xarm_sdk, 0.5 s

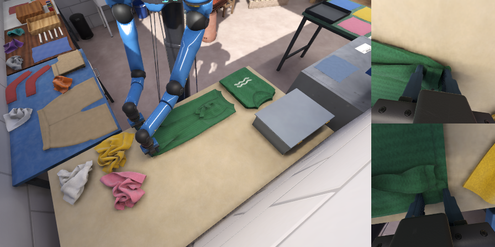R 504 -68 818, 0 0 -100, 77 -64 0, 37. L 641 94 821, -4 3 -100, 77 -64 -5, 38. Base. Camera 936 454 1792, -48 -21 -85, -31 95 -6
right.set_servo_cartesian([503.9, -68.3, 817.7, -179.9, -0.1, 50.3])
right.set_gripper_position(334)
left.set_servo_cartesian([641.0, 93.7, 820.7, -177.2, -0.3, 50.3])
left.set_gripper_position(339)
base.move(0.0, 0.0, 0.0)

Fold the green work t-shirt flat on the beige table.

right.set_servo_cartesian([503.1, -68.5, 814.1, -179.9, -0.2, 50.3])
right.set_gripper_position(325)
left.set_servo_cartesian([640.9, 93.6, 816.3, -177.2, -0.3, 50.3])
left.set_gripper_position(321)
base.move(0.0, -0.1, 0.0)
